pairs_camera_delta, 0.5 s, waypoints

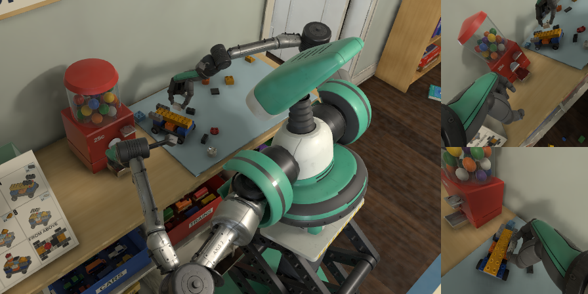R -144 -148 1552, -24 88 41, -89 -36 27, 15, tips 15 26 124, 15 67 125, 7 45 63, -10 43 56, -22 42 50. L -243 67 1250, -6 69 72, 44 67 -60, 29, tips 15 -16 124, 15 -77 126, 6 -44 74, -10 -40 66, -21 -40 59. Base. Camera 1140, 6 -69 -72

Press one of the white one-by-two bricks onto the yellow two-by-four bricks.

R: position x=-1 y=+4 z=+3 rotation rx=-0.5 ry=-0.4 rz=-0.2 grip=-15 thumb thumb_x=+1 thumb_y=+17 thumb_z=-5 index index_x=+3 index_y=-17 index_z=-5 middle middle_x=+0 middle_y=-1 middle_z=+1 ring ring_x=+0 ring_y=+0 ring_z=+0 little little_x=+0 little_y=+0 little_z=+0 | L: position x=+0 y=+0 z=+0 grip=-1 thumb thumb_x=+0 thumb_y=+0 thumb_z=+0 index index_x=+0 index_y=+0 index_z=+0 middle middle_x=+0 middle_y=+0 middle_z=+0 ring ring_x=+0 ring_y=+0 ring_z=+0 little little_x=+0 little_y=+0 little_z=+0 | base forward=+0 left=+0 turn_left=+0.0
